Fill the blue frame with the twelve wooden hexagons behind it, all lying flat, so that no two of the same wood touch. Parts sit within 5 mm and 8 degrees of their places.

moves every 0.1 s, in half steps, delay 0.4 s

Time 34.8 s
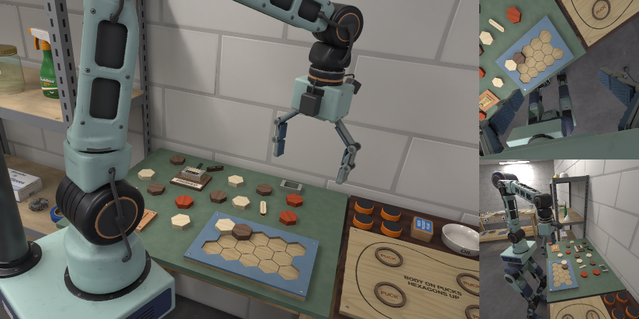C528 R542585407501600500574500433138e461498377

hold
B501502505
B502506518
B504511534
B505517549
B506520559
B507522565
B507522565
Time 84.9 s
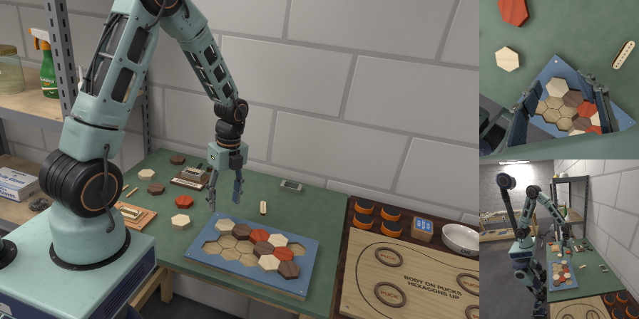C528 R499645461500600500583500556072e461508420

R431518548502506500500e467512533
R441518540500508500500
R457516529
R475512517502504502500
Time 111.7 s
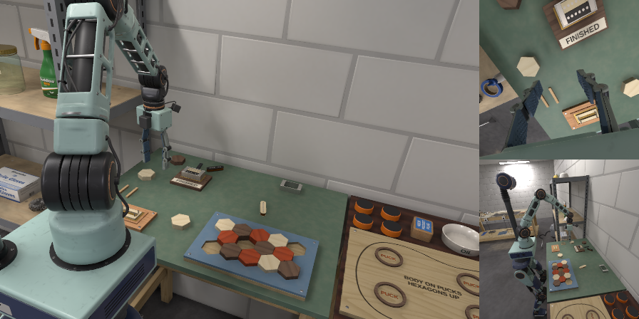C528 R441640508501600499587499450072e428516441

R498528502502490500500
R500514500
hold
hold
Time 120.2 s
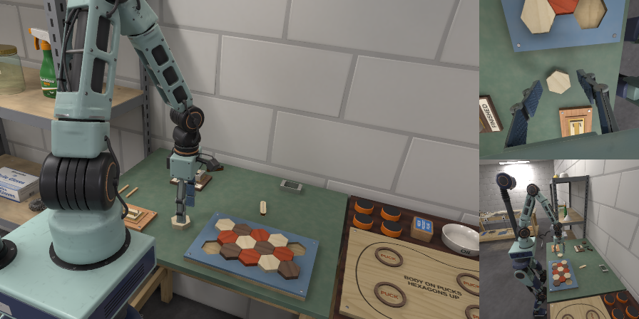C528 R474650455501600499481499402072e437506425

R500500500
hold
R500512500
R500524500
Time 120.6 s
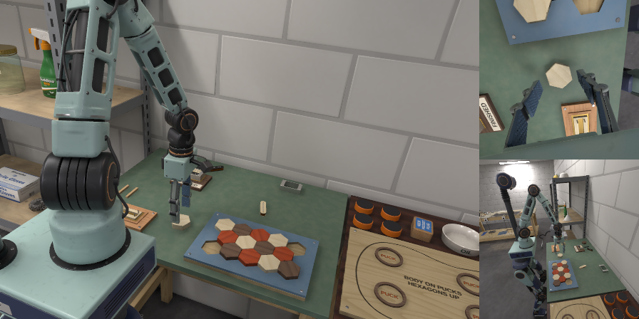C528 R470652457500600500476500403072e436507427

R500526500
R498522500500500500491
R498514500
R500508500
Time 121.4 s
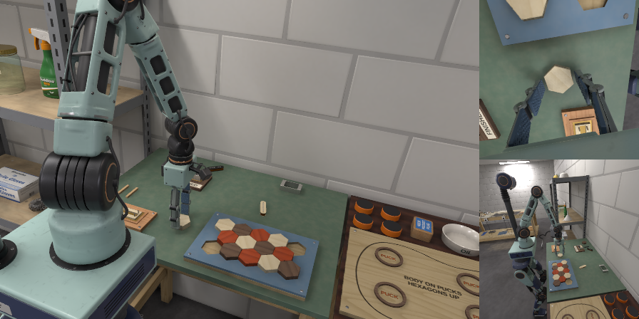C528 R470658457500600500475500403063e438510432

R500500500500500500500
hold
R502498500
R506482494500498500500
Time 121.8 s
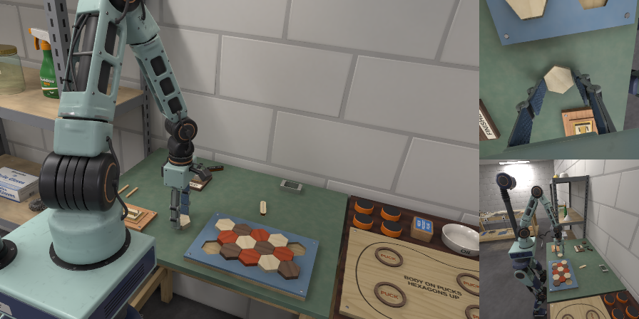C528 R470658457500600500475500403052e439510432

R512464486500496500500
R527454469500490500500
R543456451500482500500
R554464440498476500500
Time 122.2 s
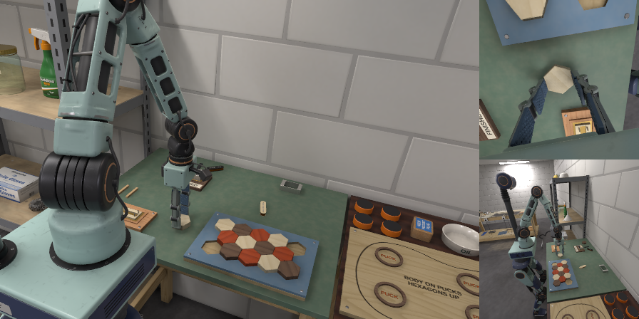C528 R470658457500600500475500403051e439510432

R558474438498476500500
R560486436498476500500
R560496436500476500500
R552506444500476500500
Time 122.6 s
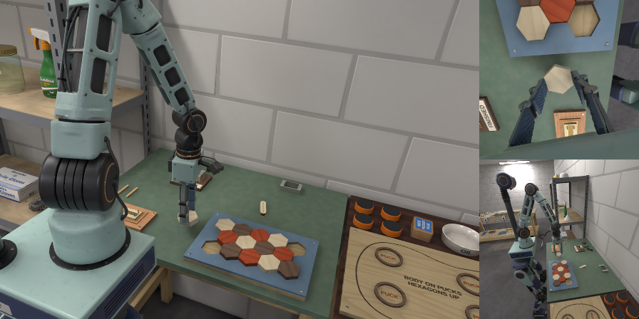C528 R477648449500600501486501401051e440504421

R541516455498476498500
R525520473498482498500
R510518488498490500500e513510518
R504512496e506506514
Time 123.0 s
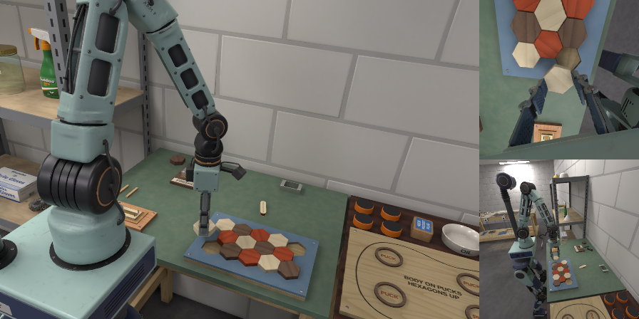C528 R490646435499600501504501400051e447502413

Re500502506
hold
hold
hold
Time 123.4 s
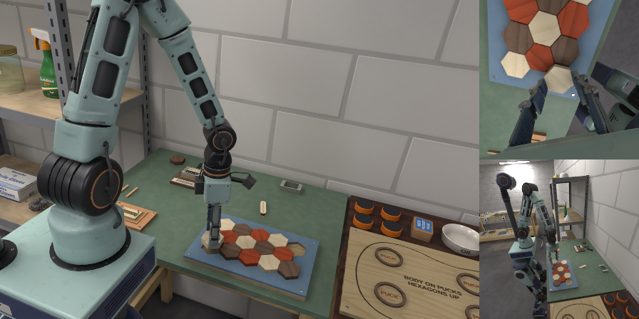C528 R494650429499600499516500401051e452504415

R500504500
R500508502
R500510502
R500510500
R500510498
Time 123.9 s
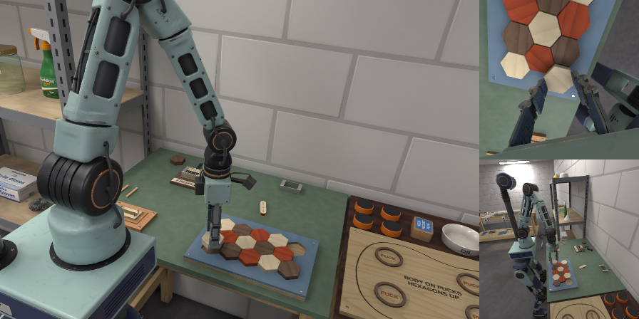C528 R495650429500600500516500401051e452504416

R500510500
R500512500
R500512500
R498510500
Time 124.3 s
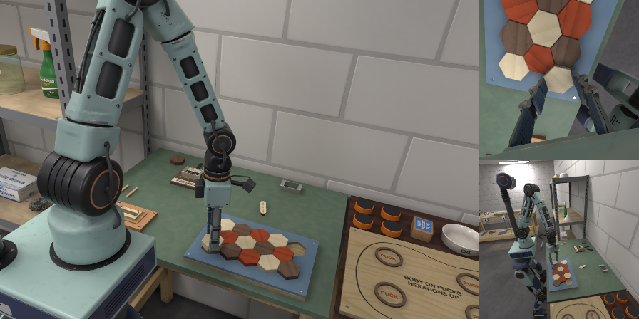C528 R495652430500600499516499401051e454505418

R500506500
hold
hold
R500500500502500500510
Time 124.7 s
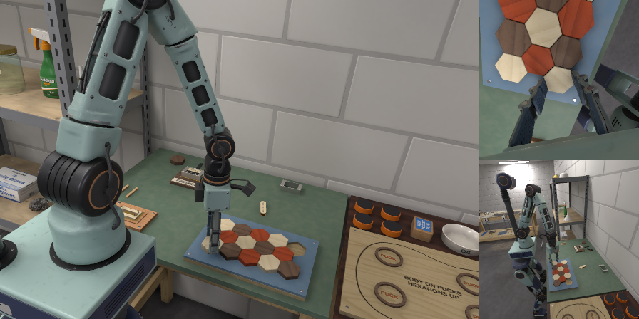C528 R495655430500600499516499401051e456506419

R500500500502500500507
hold
hold
R500500500498500500514
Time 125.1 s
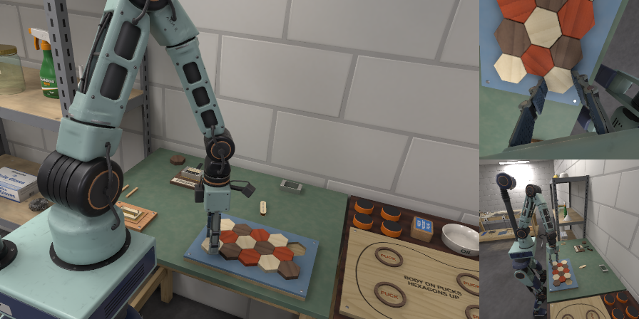C528 R495655430500600499516500401051e457507420

R498488502
R498468508
R491458528
R480458557500498500500
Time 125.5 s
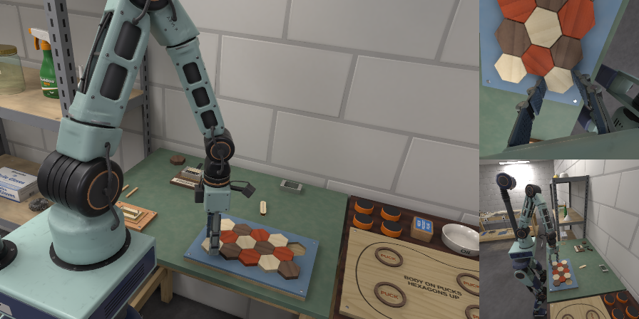C528 R495655430500600500516500401058e457506419

R472466583
R467476593500498500500
R465484597500496500500
R465486599
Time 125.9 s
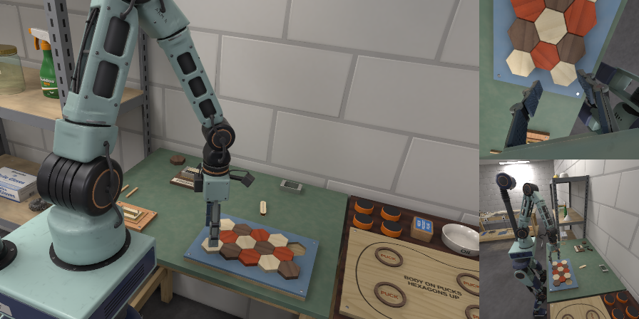C528 R493648434500600500516500401072e452504417

R467488599502498500500
R465490599502498500500
R465494597502498500500
R465494601
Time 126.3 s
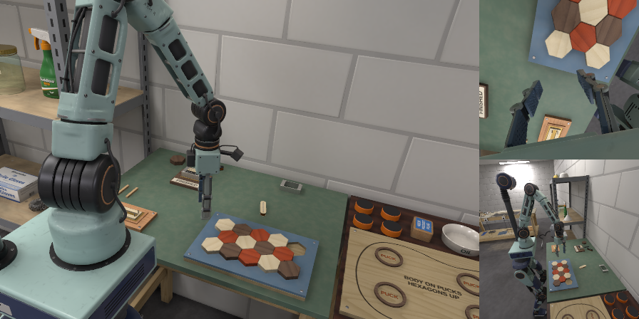C528 R486643455500600499518499402072e444504420

R465494601502498500500
R465494599502496500500e477530549
R465496597e477534549
R465496599
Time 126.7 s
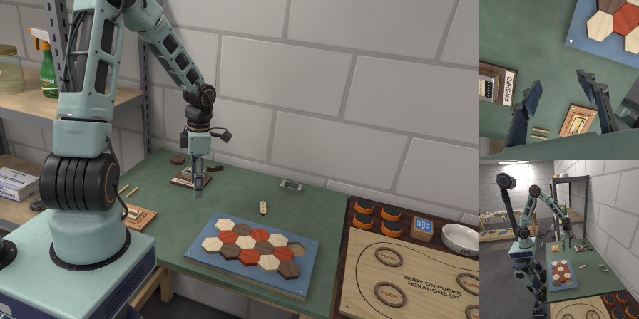C528 R479641477500600500520499402072e439508429

R467496599502498500500
R465498599
R465500599500498502500
R467500597502496502500
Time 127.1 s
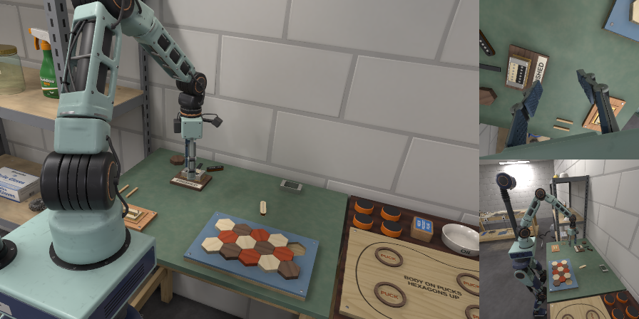C528 R471640499500600499521499402072e434515440

R467504597
R467506597502498500500
R467514599
R469524595502498500500
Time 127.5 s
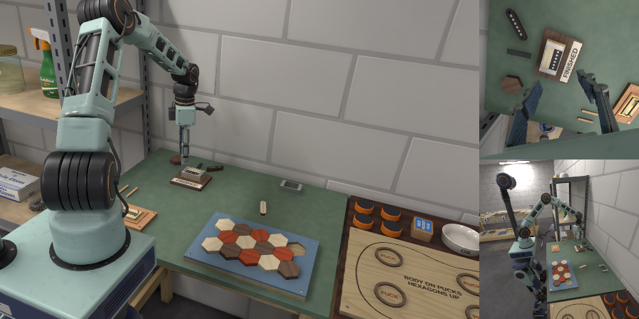C528 R464639519500600499522499403072e431525451

R476536573
R485546544504498500500
R493544520
R498530508502498500500
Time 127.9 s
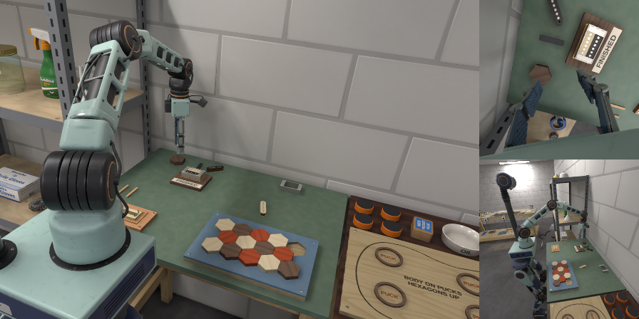C528 R457641540500600499524499403072e431541463

R500514502
hold
R500500500
hold
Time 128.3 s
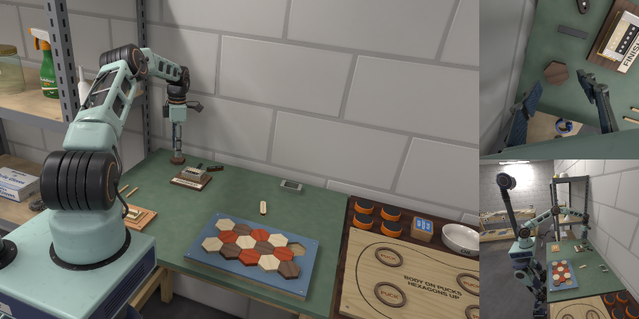C528 R453650551500600499526499403072e432555470

hold
R502510502
R502522504
R502528506
R502522504500500500491
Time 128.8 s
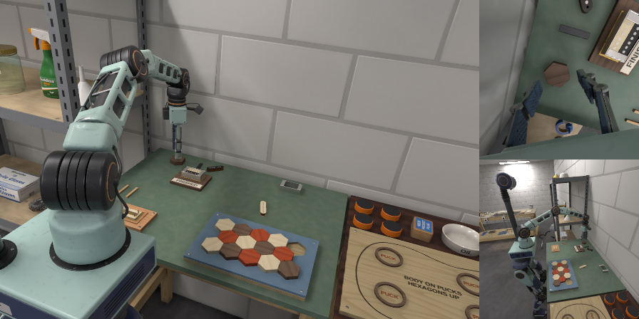C528 R453652551500600500526500404072e433556470

R502516500
R500512500
hold
hold
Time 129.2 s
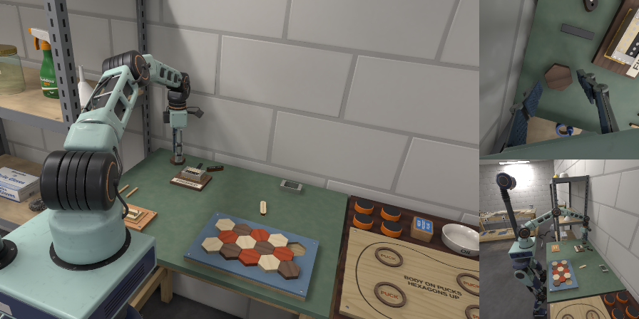C528 R453656552500600500526500404072e433560471

R502500500502500500480
R502500500
hold
hold
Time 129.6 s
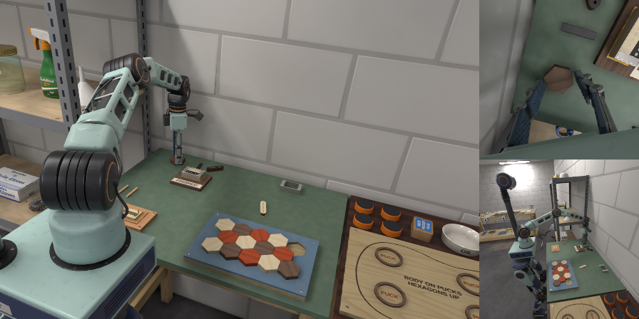C528 R453658552500600500526500404063e433561472

R500494500
R500476500
R502454496
R510432486498502500500
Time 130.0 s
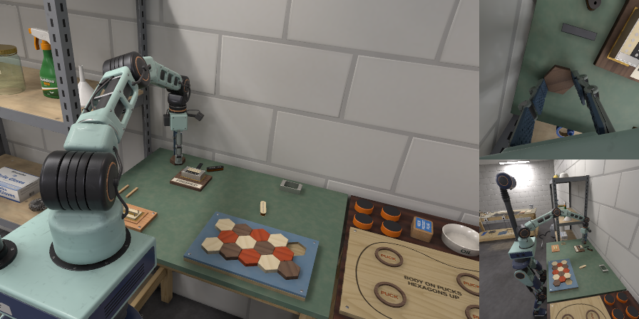C528 R454658552500600500526500404051e433560471

R525422471
R544434447500502500500
R558456430500502500500e503422460
R566474420
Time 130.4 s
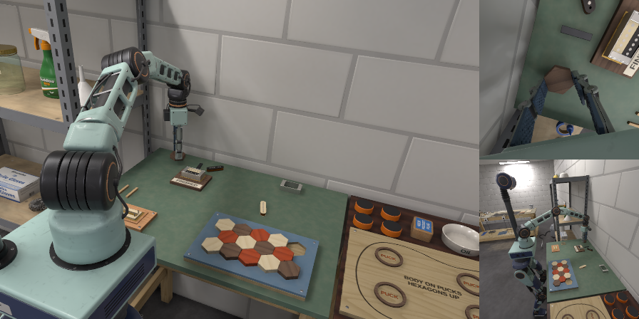C528 R454651552500600501526500403051e433557470

R571484416498502500500
R571492416
R571496414498502500500
R571500414
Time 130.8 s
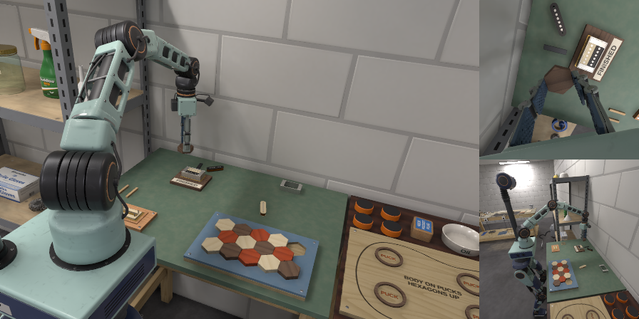C528 R465639539500600501525501403051e434541463

R571500414498502500500
R571502416498502500500
R568504418498502500500
R571506416
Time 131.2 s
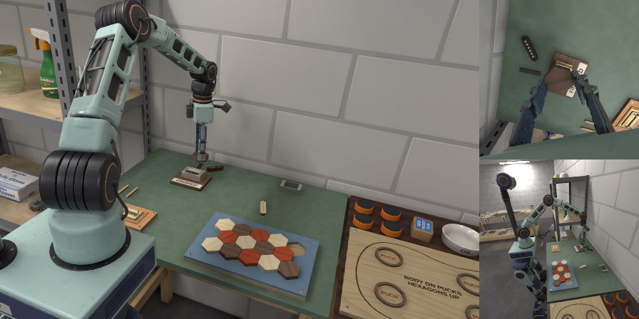C528 R480637520500600501523501403051e438529454

R571504416500502500500
R569506416
R569506416498502498500
R571508416498502498500
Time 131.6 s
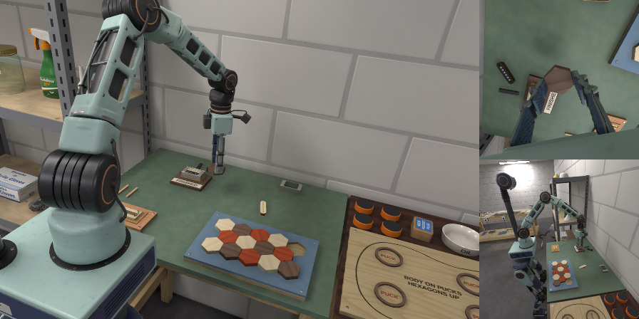C528 R493638504500600500522500402051e445522446

R570508418500502500500e535498483
R573508416500502500500
R571508416
R569510416498502500500
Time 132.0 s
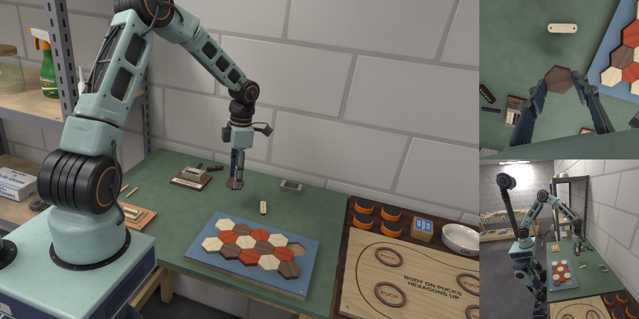C528 R511639482500600500521500402051e453518440

R570512418498504500500
R570512418
R568512418500502498500
R566514420
